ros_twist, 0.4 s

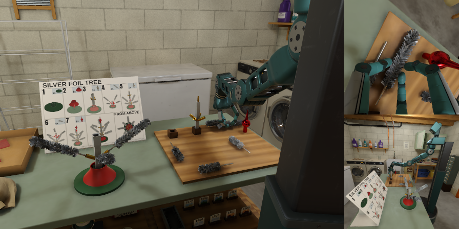R 664 72 37, -5 -32 -95, -91 -38 17, 27, tips 0 -34 153, 14 8 147, -13 8 147. Base. Camera -461 260 526, 93 8 -37, 8 -100 1

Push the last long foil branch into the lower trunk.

twist: {linear: {x: 0.001, y: 0.001, z: 0.069}, angular: {x: 0.00, y: 0.00, z: 0.00}}
gripper: {position: 0.011}
thumb: {thumb_x: 0.000, thumb_y: 0.002, thumb_z: -0.001}
index: {index_x: 0.007, index_y: -0.008, index_z: 0.001}
middle: {middle_x: -0.008, middle_y: -0.005, middle_z: 0.001}
cmd_vel: {linear: {x: 0.000, y: 0.000}, angular: {z: 0.000}}
